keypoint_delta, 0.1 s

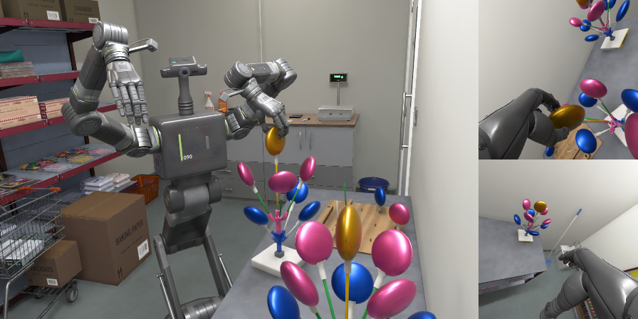R -267 139 935, 0 100 1, 48 1 -88, 96, tips 15 -12 123, 21 106 124, 4 106 125, -13 107 122, -28 104 102. L 100 263 1194, 22 95 23, -74 0 68, 32, tips 17 -25 125, 21 -73 125, 5 -71 125, -10 -40 67, -21 -39 60. Base. Camera 1547, -2 28 96, 100 6 0

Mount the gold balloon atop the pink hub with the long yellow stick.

R503500500499499501499499501 L499505501512500489490499509t500488497i500505499m500507499r500500500l500500499 B500500500
